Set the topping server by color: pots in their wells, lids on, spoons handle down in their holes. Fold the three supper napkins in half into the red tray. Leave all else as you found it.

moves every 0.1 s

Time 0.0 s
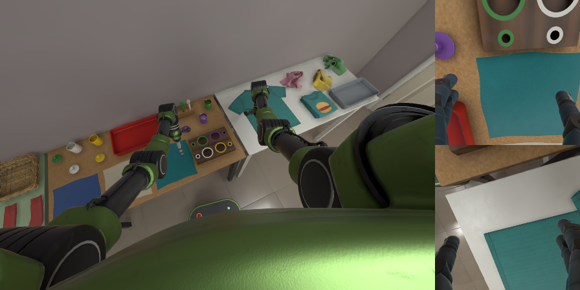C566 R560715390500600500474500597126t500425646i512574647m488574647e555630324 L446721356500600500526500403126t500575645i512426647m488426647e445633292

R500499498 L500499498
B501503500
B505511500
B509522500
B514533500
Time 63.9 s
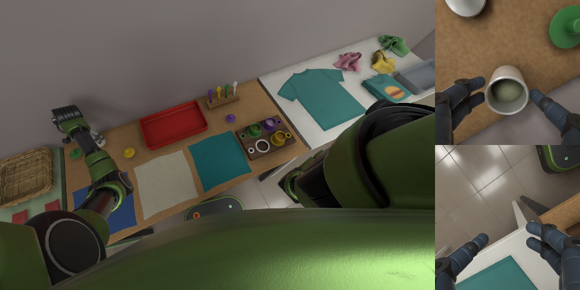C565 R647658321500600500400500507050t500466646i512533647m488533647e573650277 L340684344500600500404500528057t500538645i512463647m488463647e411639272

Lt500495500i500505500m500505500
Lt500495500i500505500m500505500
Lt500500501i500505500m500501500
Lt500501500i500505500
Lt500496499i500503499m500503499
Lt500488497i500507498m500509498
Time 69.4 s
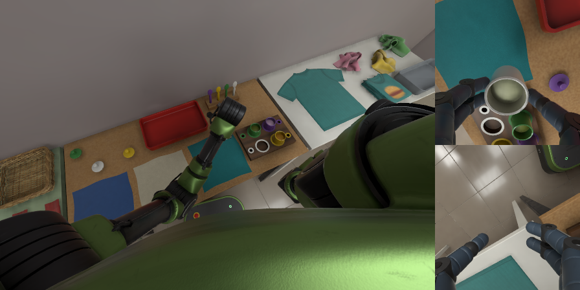C565 R647657322500600500400500507050t500466646i512533647m488533647e573649279 L514660345499600500503500600047t500532645i512469646m488467646e467645266

L563499488500515499500
L563500488500515499500
L563500488500515499500
L562500489500515499500
L559501489500514499500
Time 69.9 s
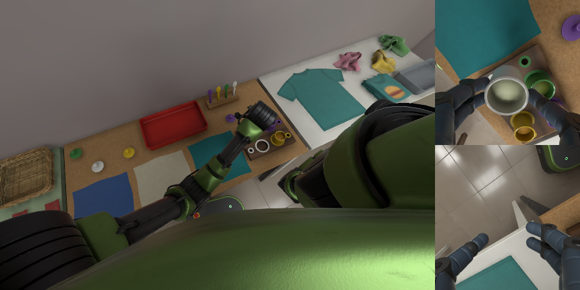C565 R647657322500600500400500507050t500466646i512533647m488533647e573649279 L541660341499600500525501597047t500532645i512469646m488467646e478640268

L552507490500512499500
L544514491500510499500
L532521494
L521525497501503499500
L512524498
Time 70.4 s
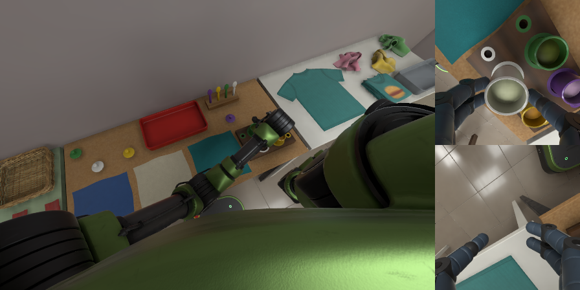C565 R647657322500600500400500507050t500466646i512533647m488533647e572649279 L556667338499600500535501594047t500532645i512469646m488467646e486635269

L507521499
L504515499
L502510499
L500505499
hold
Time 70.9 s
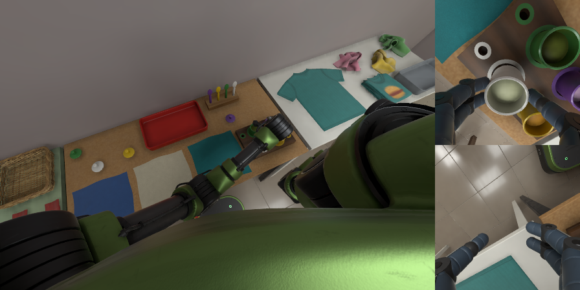C565 R647657322500600500400500507050t500466646i512533647m488533647e573649279 L558674338500600500536500593047t500532645i512469646m488467646e486636268

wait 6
L499498498
hold
hold
L499499499
hold
hold
L500499498
L500500498
L500501498
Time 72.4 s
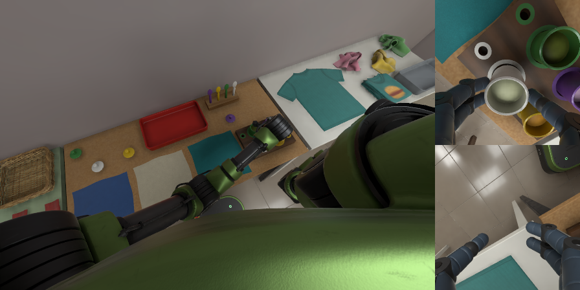C565 R647657322500600500400500507050t500466646i512533647m488533647e573649279 L558674338500600500536500593047t500532645i512469646m488467646e486636268

L499503498
L499504498t500483497i500514497
L499506498
L500507499
L500508499
